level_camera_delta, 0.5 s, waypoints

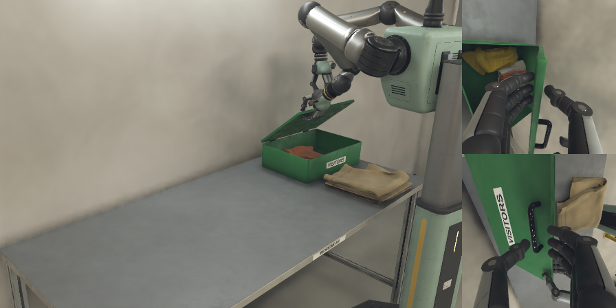R 431 440 2095, 9 99 -11, 66 -15 -74, 29, tips 0 -24 145, 23 22 146, 0 22 147, -23 22 146. L 340 504 1970, -49 67 56, -46 -75 48, 17, tips 0 18 145, 23 -16 147, 0 -17 147, -23 -16 147. Base. Camera 814, 1 34 94, 100 -2 0

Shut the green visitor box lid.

R494520507498500498498t500501500i500500500m500499500r500500500 L499500500500500500499t500500500i500500500m500500500r500503499 B500500500
